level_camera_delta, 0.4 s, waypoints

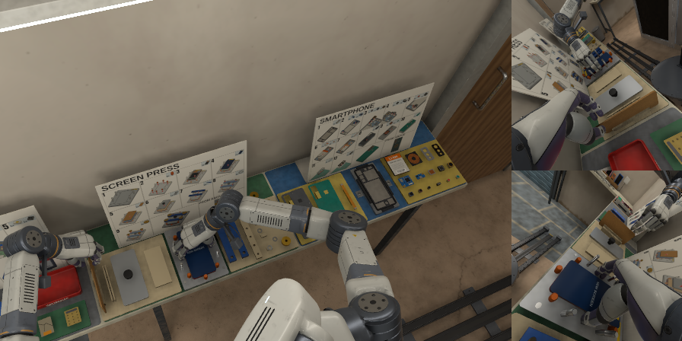R -65 1378 535, -2 100 -1, -92 -2 -39, 81, tips 15 0 125, 24 95 126, 7 95 126, -10 40 65, -21 40 59. L -355 1305 462, 1 100 0, -92 0 -40, 16, tips 15 -32 125, 23 -63 125, 6 -63 125, -10 -40 66, -21 -39 60. Base. Camera 1404, 7 86 51, 100 -8 0

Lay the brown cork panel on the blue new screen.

R500501500500500500506t500497499i500501500m500501500r500500500l500499501 L500526501500501501501m500500500r500500500l500500500 B500500500
